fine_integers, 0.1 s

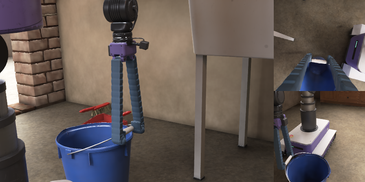R 559 115 296, 0 0 -100, -99 -14 0, 90. Camera -323 -697 725, 73 64 -23, 64 -76 -5
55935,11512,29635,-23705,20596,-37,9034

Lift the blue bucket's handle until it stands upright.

55621,13528,33564,-23776,20562,13,8781
